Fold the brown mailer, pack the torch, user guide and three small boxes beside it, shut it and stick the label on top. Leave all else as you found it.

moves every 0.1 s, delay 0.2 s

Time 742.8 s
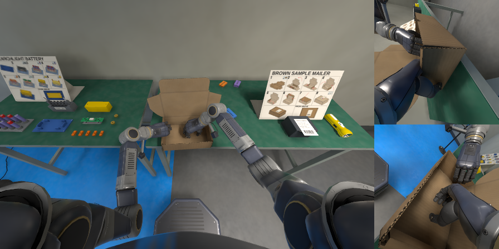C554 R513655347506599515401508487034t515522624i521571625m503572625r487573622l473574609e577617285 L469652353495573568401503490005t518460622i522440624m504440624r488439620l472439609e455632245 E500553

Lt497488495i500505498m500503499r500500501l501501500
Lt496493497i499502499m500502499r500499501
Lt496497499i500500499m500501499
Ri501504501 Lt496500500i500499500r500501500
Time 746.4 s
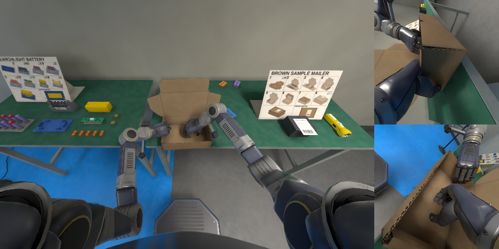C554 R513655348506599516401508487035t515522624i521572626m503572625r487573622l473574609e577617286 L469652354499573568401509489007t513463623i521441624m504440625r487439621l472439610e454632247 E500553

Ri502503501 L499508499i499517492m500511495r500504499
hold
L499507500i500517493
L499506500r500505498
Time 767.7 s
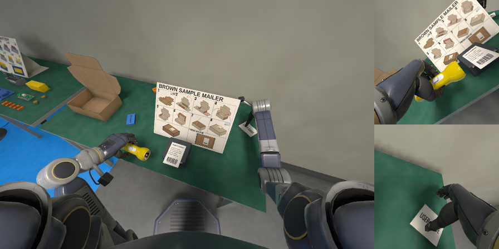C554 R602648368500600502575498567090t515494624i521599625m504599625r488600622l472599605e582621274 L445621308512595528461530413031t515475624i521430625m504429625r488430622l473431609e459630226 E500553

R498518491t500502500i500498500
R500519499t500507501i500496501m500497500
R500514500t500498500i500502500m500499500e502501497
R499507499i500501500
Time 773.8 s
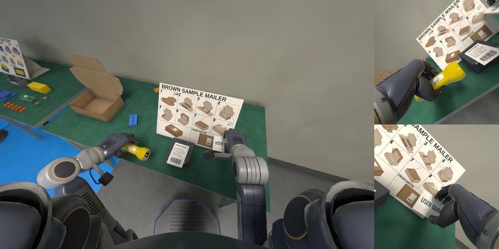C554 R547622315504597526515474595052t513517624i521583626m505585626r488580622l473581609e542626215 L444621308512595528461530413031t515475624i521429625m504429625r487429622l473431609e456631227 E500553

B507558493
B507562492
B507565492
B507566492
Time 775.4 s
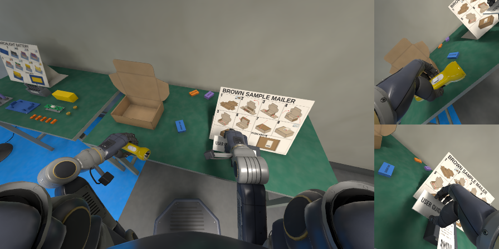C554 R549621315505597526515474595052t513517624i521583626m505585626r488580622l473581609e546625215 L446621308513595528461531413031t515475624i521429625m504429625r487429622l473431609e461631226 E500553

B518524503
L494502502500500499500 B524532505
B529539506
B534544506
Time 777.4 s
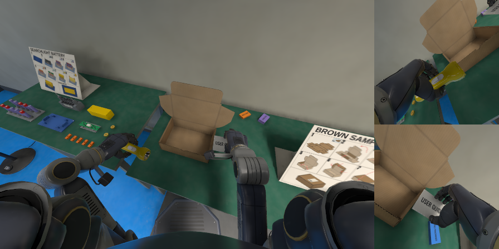C554 R548621315504597526515474595052t513517624i521583626m505585626r488580622l473581609e546625214 L446621308513595528461531413031t515475624i521429625m504429625r487429622l473431609e460630225 E500553

hold
hold
hold
hold
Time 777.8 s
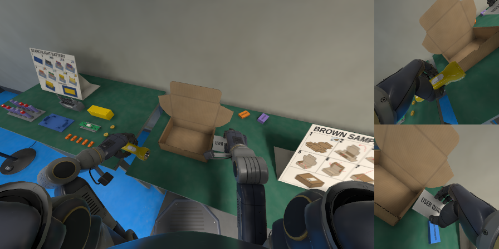C554 R548622315504597526515474595052t513517624i521583626m505585626r488580622l473581609e546626215 L445621308512595528461531413031t515475624i521429625m504429625r487429622l473431609e460631226 E500553

R488501505498501501500
R476502512496502502500
R472502516495502501500
R473503515495502501500
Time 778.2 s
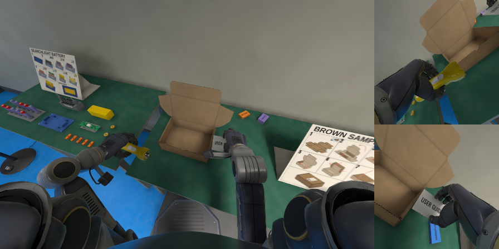C554 R544622317503597524516476596052t513517624i521583626m505585626r488580622l473581609e551629224 L445621308512595528461531413031t515475624i521429625m504429625r487429622l473431609e460631226 E500553

R475503514495503501500e549499577
R474502513495503501500e532491573
R471501515495503502500e514486566
R463502519494503502500e498482565
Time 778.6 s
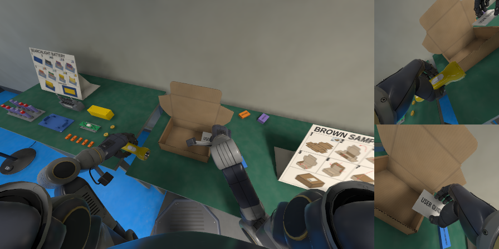C554 R532624323504599516520483597052t513517624i521583626m505585626r488580622l473581609e569630256 L445621308512595528461531413031t515475624i521429625m504429625r487429622l473431609e459631226 E500553

R455503523493504502500e484478562
R451503525492504503500e474476553
R455503524492504503500
R472501514
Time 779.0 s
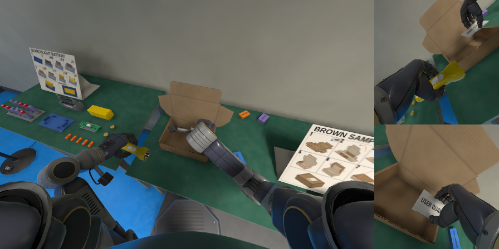C554 R515625331502600506526494596052t513517624i521583626m505585626r488580622l473581609e563621282 L445621308512595528461531413031t515475624i521429625m504429625r487429622l473431609e460630226 E500553

R491500503
hold
hold
R501499500500500501500
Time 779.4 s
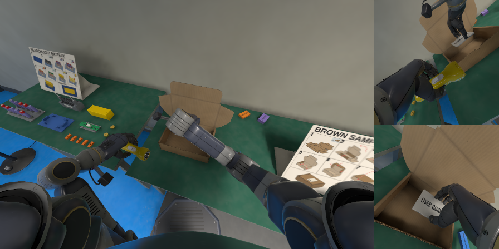C554 R504626336500600500529500596052t513517624i521583626m505585626r488580622l473581609e558617287 L445621308512595528461531413031t515475624i521429625m504429625r487429622l473431609e460630226 E500553

hold
R500512499t505528493i500483498m500489498
R501534498t504524494i500485498m500490498
R502550498t504521495i500487498m499491498
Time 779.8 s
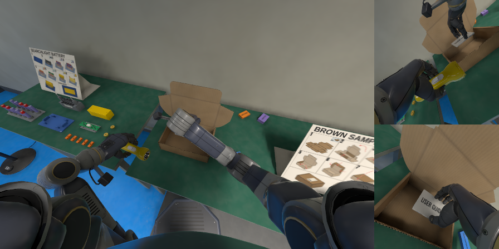C554 R504626336499600500529500596052t513517624i521583626m505585626r488580622l473581609e559618286 L445621308512595528461531413031t515475624i521429625m504429625r487429622l473431609e460630226 E500553

R501554498t504518497i499488499
R501546498501499500500t504517497i499489499m499492499e508511478
R501533498t503516497i500490499m500493499
R501519499500500500500t502514498i500492499m500494499r500501500l500501500
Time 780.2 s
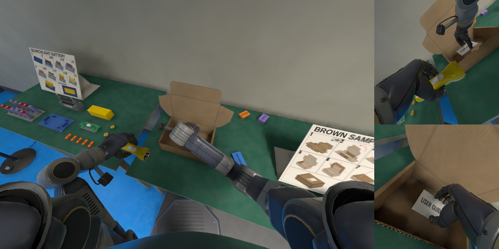C554 R504648336500600500529500596052t513516624i521582626m504584625r488580622l473581609e562625275 L445621308512595528461531413031t515475624i521429625m504429625r487429622l473431609e460631226 E500553

R500507499t502504500i500498500m500499500r500505500l500503501
R500501499t501493500i500505500m500503500r500509500l500509500
Rt501489500i500507500m500505500r500509500l500509499 Lt499483495
Rt501487500i500508500m500506500
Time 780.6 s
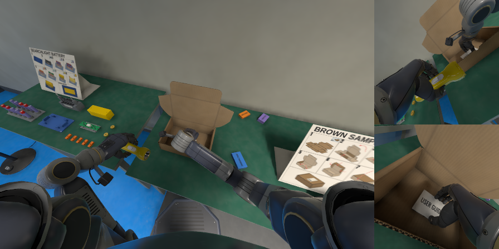C554 R505654336500600500528500596053t514515624i521582626m504584625r488584622l472586610e563626273 L445621308512595528461531413031t515475624i521429625m504429625r487429622l473431609e460631226 E500553

Rt501490500i500507500
Rt500497500m500501500
Ri500500499
Rt500502500i500498500
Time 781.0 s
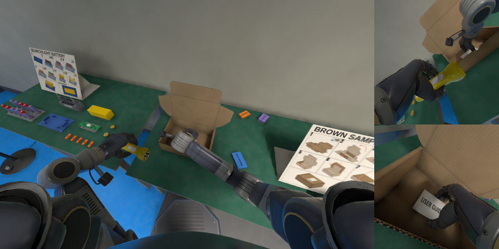C554 R505655336500600500528500596072t515503625i521591626m504590625r488590622l473590609e563626272 L445621308512595528461531413031t515475624i521429625m504429625r487429622l473431609e460630226 E500553

Rt500501500
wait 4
R500485500
R500459500
R504445498500498500500t500498500i500503500m500503500r500503500l499504499
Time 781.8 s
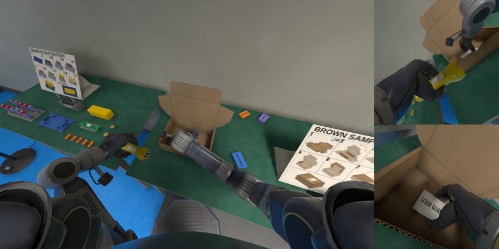C554 R505652336500600500528500596070t515504624i521589626m504589625r488590622l473590609e563625273 L445621308512595528461531413031t515475624i521429625m504429625r487429622l473431609e460631226 E500553

R510448495500494500500
R521462493500487500500t500498500
R532481490500478500500e526507481
R539494487499472500500
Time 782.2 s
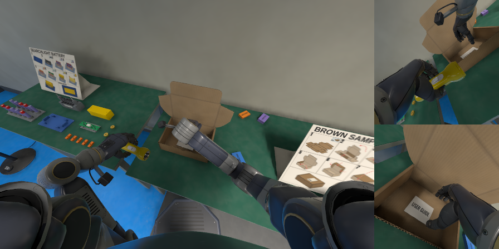C554 R509632334500600500518500598075t515502625i521592626m504592625r488592622l472594608e564623279 L445621308513595528461531413031t515475624i521429625m504429625r487429622l473431609e460630226 E500553

R541498486499471500500
R541499486500471500500
R541499487501470500500
R541499487501470500500 L509501505
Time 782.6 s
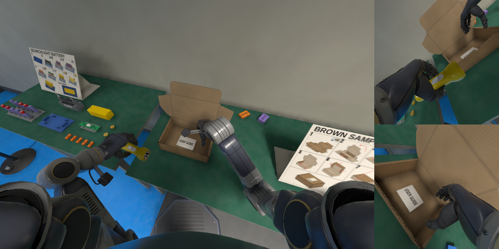C554 R526630329499600499476501597075t515502625i521592626m504592625r488592622l472594607e573629261 L445621308512595528461531413031t515475624i521429625m504429625r487429622l473431609e459631226 E500553

R542499487500471499500 L527502515500498500500
R542499486500471499500 L540503521499497501500t501483495
R542499486500470500500 L544503523
R542500486500470500500 L544503524500498500500
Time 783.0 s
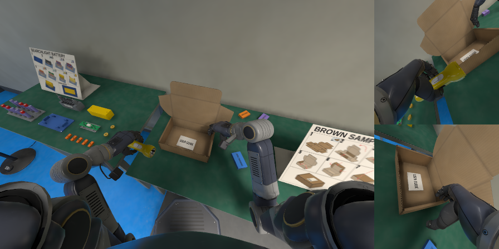C554 R545629324500600500436500577075t515502625i521592626m504592625r488592622l472594607e575630251 L455622314512596527463530412031t515475624i521429625m504429625r487429622l473431609e457630223 E500553

R542500487499470499500e529490507 L544502524500497500500
R539501487499470499500e536486506 L544502524501497500500
R537504488499470499500e541483502 L544503524501497500500
R529511490500470500500e542480498 L543503523500497500500
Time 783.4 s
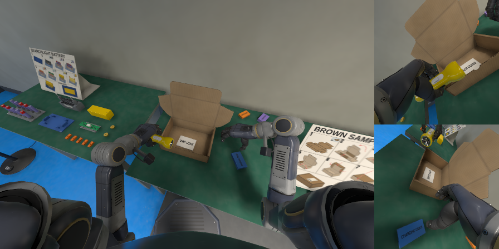C554 R562630319500600500409500542075t515502625i521592626m504592625r488592622l472594607e586626253 L474624325510596527466529411031t515475624i521429625m504429625r487429622l473431609e453631229 E500553

R519520493500471500500e539479497 L543503523500497500500
R510529496499471500500e534478499 L543503524500498500500
R503534498499472500500e530477504 L543503524500498500500
R500528499500479499500e522482505 L542503523500497500500
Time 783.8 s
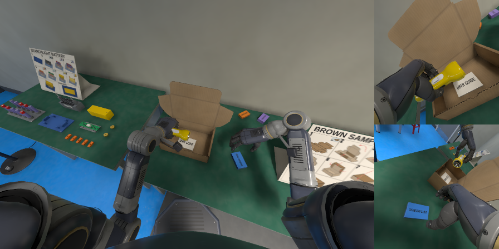C554 R571638316499600500400499498075t515502625i521592626m504592625r488592622l472594607e602618252 L492626336509596527469528409031t515475624i521429625m504429625r487429622l473431609e454632244 E500553

R500513499501490500500e510492503 L542503523
L532501517500498499500
L515500507
hold
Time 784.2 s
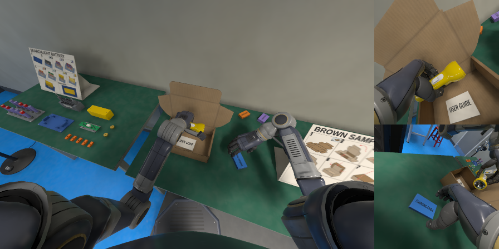C554 R572646316499600500402499478075t515502625i521592626m504592625r488592622l472594607e607613253 L510627346507596526473527408031t515475624i521429625m504429625r487429622l473431609e460630257 E500553

hold
hold
hold
hold
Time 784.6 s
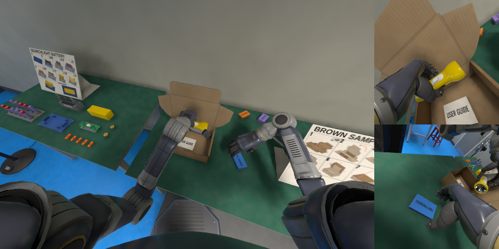C554 R572646316499600500402499479075t515502625i521592626m504592625r488592622l472594607e608613253 L511628346508596526473527408031t515475624i521429625m504429625r487429622l473431609e460630258 E500553

R498499499 L498499499
hold
hold
hold
R500506492e503498493 L499520499
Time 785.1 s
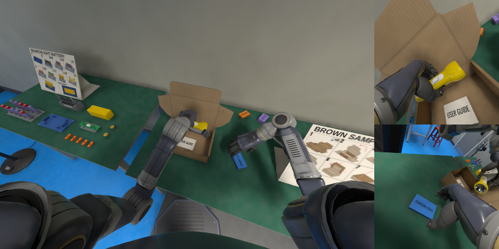C554 R572646316499600500402499479075t515502625i521592626m504592625r488592622l472594607e607613253 L510628346508596526473527408031t515475624i521429625m504429625r487429622l473431609e460630257 E500553

R501513484500499499500t500504500i500497500m500496500r500496500l500496502e504498484 L499541499
R502515482i500496500m500495500r500495500e500501483 L499548499500501500500
R501514485500499500500t500504500i500496500 L500544499
R500513491i500499500m500499500l500499500 L499534499
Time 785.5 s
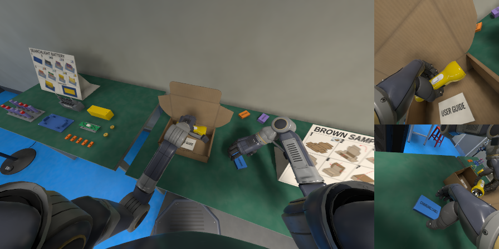C554 R572650311500600500402500478070t515504625i521590626m504589625r488589622l472591609e608613248 L510642347508596526472527408031t515475624i521429625m504429625r487429622l473431609e457631251 E500553

R500512497t500508500i500497500m500498500r500497500l500498500 L499523499t500488497i500508498r500502499
R500507499t500501500i500501500m500499500 L499511500t500496500i500503500m500501500r500501500
Rt500507500i500496500m500497500 L499503499t500501500i500499500m500499500r500499500l500499500
Rt500499500l499503499 Lt500502500i500498500m500498500r500498500l500497500
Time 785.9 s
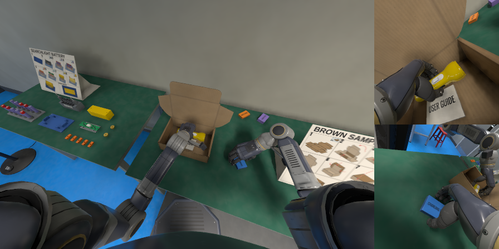C554 R573655309500600500403500477062t515510625i521587626m504587625r488586622l473584611e606615245 L510653347508596526472527408032t515476624i521429625m504429625r487429622l473431609e455632247 E500553

Rt500506500i500497500 Lt500503500i500497500m500496500r500496500l500496500
Rt500498500 Lt500505500i500496500m500496500r500496500l500495500
Lt500511500i500493499m500493500r500492500l500489500
Lt500513500m500496500r500494500l500491500
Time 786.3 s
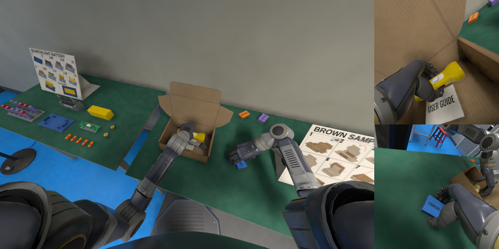C554 R573655309500600500403500477057t515513625i521585626m504585625r488585622l473583611e606615245 L510653347508596526472527408036t515476624i521425626m504425625r487426622l473427609e455632247 E500553

Lt500513501i500497500l500493500
Lt500512501m500499500
Rt500502500i500497500m500497500r500497500l499503498 Lt499511501m500498500
Rt500505500i500498500m500499500l499501498 Lt499511501
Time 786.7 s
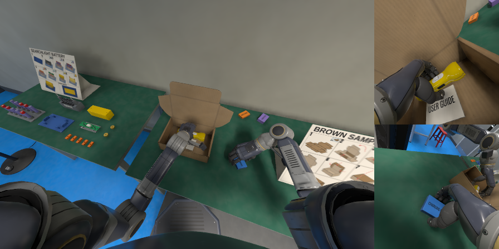C554 R573655309500600500403500477060t515510625i521585626m504585625r488585622l473583611e606615245 L510652347508596526472528408047t515483624i521420625m504422625r487420622l473418609e455632247 E500553

Rt500502500i500498500m500498500l499504498
Rt500506500i500497500m500498500l499501499 Lt499510501r501500500
Rt500501500m500496500r500497500l500500499 Lm500498501
Rt500504500m500499500l500496500
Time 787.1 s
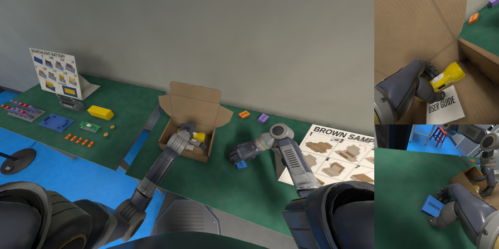C554 R573655309500600500403500477054t515513625i521582626m504583625r488583622l472586609e606615245 L510652347508596526473528408050t515486624i521420625m504421625r487420622l473417609e455632248 E500553

Rt500510498i500495499m500497499r500494500l500492500 L499500499m500498500
Rt501517497i500492499m500496499r500495500 L499478499m500498500
Rt501520496i500489499m500494499r500495500 L497452499t500505500m500499500l500501500
Rt501518497r500497500 L488442497502503500500t501491500i500503500m500502500
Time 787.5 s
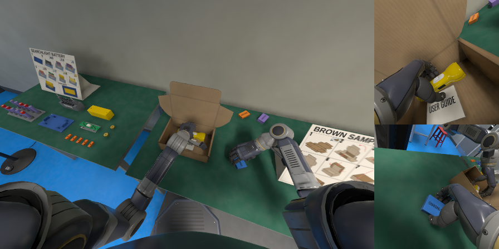C554 R573655309500600500403500477046t516519624i521579625m504579625r488578622l472578609e606615245 L510645347508596526472527408059t514494625i521420625m504419626r488420622l473417609e456632248 E500553

R499497499t501518496i500488498m500494499l500498500 L475449494502506499500t501482498i500506499m500505499
R499487499t500519496r500497499 L458466490502510498500t501476497i500510499m500507499
R499475499l500498500e514487504 L443482487502513498500t500500499i500498500m500499500
R499460499e530471507 L437491486503515498500
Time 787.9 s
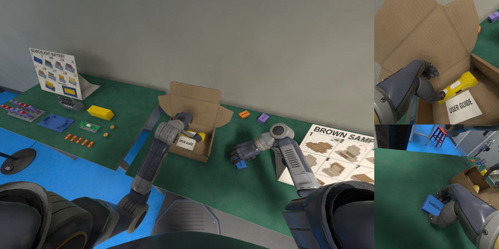C554 R573653309500600500403500477044t516519624i521578625m504578625r488578622l472576609e607614245 L500628344512595528465530411038t515478624i521426625m504423625r488420622l473418609e456631250 E500553

R497449500e531467511 L437492487503515498500
R487450503500503500500e518478516 L437491487503515498500t500505501m500499500
R474459507500505500500e506489521 L437491487503515497500
R459476512500507500500e498498525 L436492487503515497500
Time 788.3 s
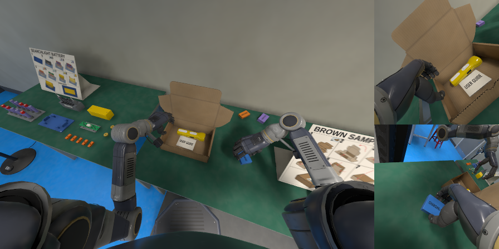C554 R571634310500600500402500479044t516519624i521578625m504578625r488578621l472575609e617603250 L474624338520594528447535423049t515485624i521421625m504420625r488420622l473418609e454632245 E500553

R448491515500509501500e491504528 L436492487503515498500
R444499516500511501500e487506529 L436492487502515498500
R444500516500511500500e482509531 L441492488502514498500
R444500516501511500500e478509533 L463495492501509498500
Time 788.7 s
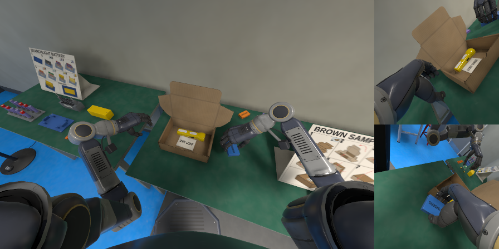C554 R550628316500600499400500492044t516519624i521578625m504578625r488578621l472575609e615603262 L447620332530591528433541438050t515486625i521421625m504421625r488420622l473418609e449630257 E500553

R444500516501511501500e478505534
R445500516501511501500 L499500499
R445500516501511500500
R445500517501511500500
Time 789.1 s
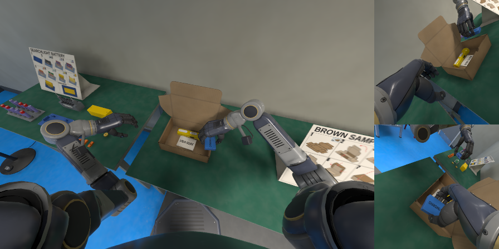C554 R526627322500600499400500508044t516519624i521578625m504578625r488578621l472575609e605605277 L438619330534590526429543444050t515486625i521421625m504421625r488420622l473418609e445628263 E500553

R444500517501510501500
R444500517501510501500e467492534
R449500515501510500500e467490531
R469500509501507500500
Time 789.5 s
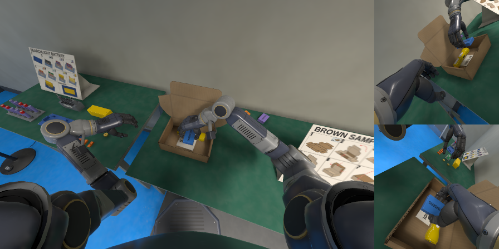C554 R499627330500600499403501525044t516519624i521578625m504578625r488578621l472575609e592602292 L438619330534591526429542444050t515486625i521421625m504421625r488420622l473418609e445628263 E500553

R490500503
hold
R502500499501500501500
hold
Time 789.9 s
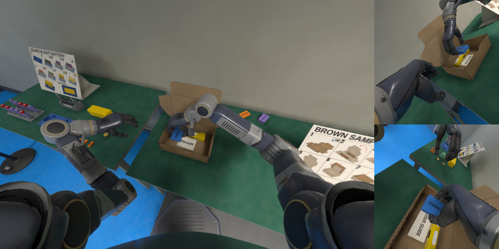C554 R493627332500600499404501529044t516519624i521578625m504578625r488578621l472575609e586601297 L438619330534591526429543444050t515486625i521421625m504421625r488420622l473418609e445628263 E500553

hold
hold
L501499499
R502499499
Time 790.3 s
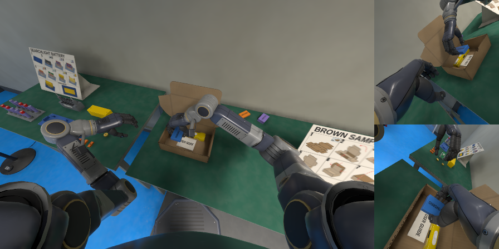C554 R493628332500600500404500529044t516519624i521578625m504578625r488578621l472575609e586601297 L438619330534591526429543444050t515486625i521421625m504421625r488420622l473418609e445628263 E500553

hold
hold
L501500499
hold
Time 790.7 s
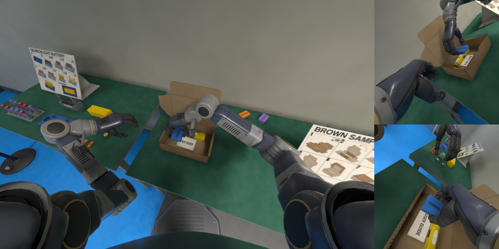C554 R494628332500600500404500529044t516519624i521578625m504578625r488578621l472575609e586601296 L438619330534591526429543444050t515486625i521421625m504421625r488420622l473418609e445628263 E500553

R500511499
R500531499
R501545499t499519496
R501546499e499516484
R501539499
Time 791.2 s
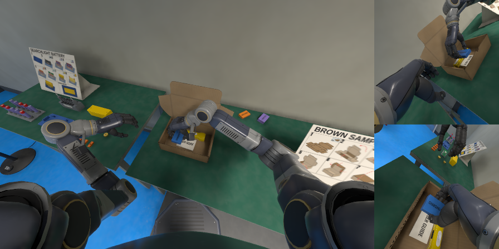C554 R494639332500600500404500529044t515519624i521578625m504578625r488578621l472575609e586607292 L438619330534591526429543444050t515486625i521421625m504421625r488420622l473418609e445628263 E500553

R500529499
R500517499t500510499i500495500m500497500r500498500
R501506499t501500500i500500501m500499500r500499500
R501501499t500499500i500502500m500502500r500502500l500502500
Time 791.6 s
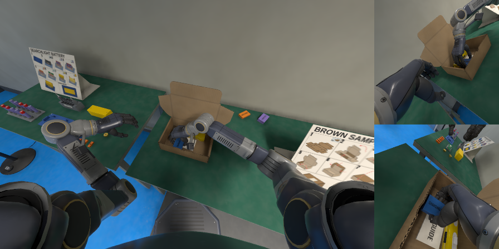C554 R493653332500600500404500529045t515518624i521578625m504578625r487578621l472575609e585611287 L438619330534591526429543444050t515486625i521421625m504421625r488420622l473418609e445628263 E500553

Rt500498500i500503500m500503500r500503500l500503500
Rt500497500i500504500m500504500r500505500l500505500
Rt500492500i500506500m500507500r500506500l500511500
R500499499i500504500m500504500
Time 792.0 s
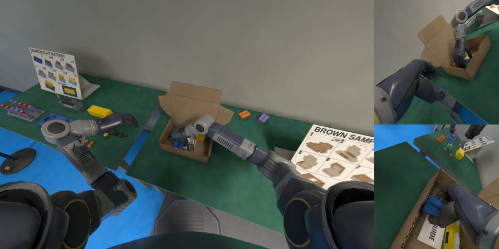C554 R494653332500600500404500529051t515516624i521581626m504581625r487581621l473578609e585611287 L438619330534591526429543444050t515486625i521421625m504421625r488420622l473418609e445628263 E500553

hold
hold
hold
hold
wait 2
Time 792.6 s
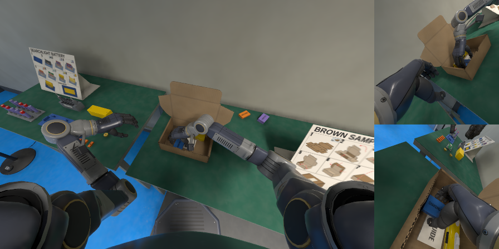C554 R494653332500600500404500529062t515509624i521585626m504585625r487586621l472588609e585611287 L438619330534591526429543444050t515486625i521421625m504421625r488420622l473418609e445628263 E500553

hold
R500484499
R500458499
R508444498500501500500t500492500i500508500m500508500r500508500l500507498e508480516
R522447494500505500500t500485500i500513500m500514500r500515500l500512495e517483507
R539463490499509500500i500513500r500512500l500510496e526495489
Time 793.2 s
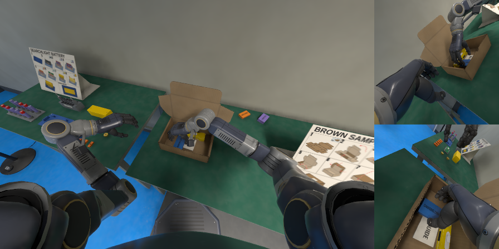C554 R495638332500600500404500529065t515507624i521587626m504587625r487587622l472589609e587607291 L438619330534591526429543444050t515486625i521421625m504421625r488420622l473418609e445628263 E500553

R554483486499513500500r500507500e532507467
R563495484500515500500t500498500e533514450
R565499484500516500500e528515443
R565500484499516499500e522512442
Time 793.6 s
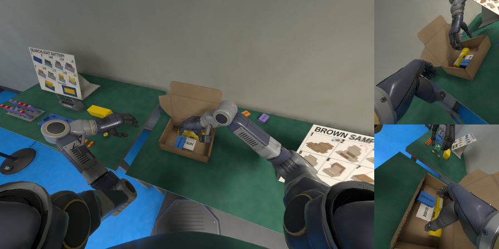C554 R516628327499600501411499546091t515494624i521600626m504599625r487600622l473599605e600608278 L438619330534590526429543444050t515486625i521421625m504421625r488420622l473418609e445628263 E500553

R564500484499516499500e516509441
R564499486499516499500
R565499489499516500500
R563500501499518500500
